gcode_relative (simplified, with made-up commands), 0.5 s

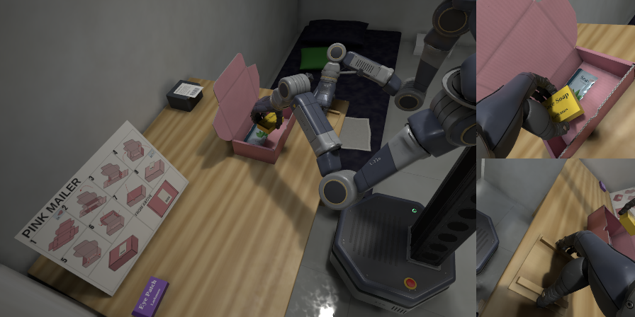R 395 -141 797, 2 1 -100, 11 99 2, 96, tips 15 -12 123, 21 102 125, 3 103 125, -12 100 122, -28 98 105. L 550 41 901, 1 -1 -100, -92 40 -1, 49, tips 16 -14 124, 21 -78 125, 4 -78 125, -12 -78 122, -27 -78 109. Base. Camera 272 753 1613, 34 -56 -76, -91 -38 -14

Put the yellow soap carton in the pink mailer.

T1 G91 G1 X0.0 Y-0.3 Z-0.1 A0.0 B0.0 C0.0 S84.2
T2 G91 G1 X32.2 Y-90.0 Z-9.8 A0.2 B0.2 C19.6 S34.4
T2 M100 (thumb) -1.1 0.0 0.0
T2 M100 (middle) 0.8 -1.3 -0.1
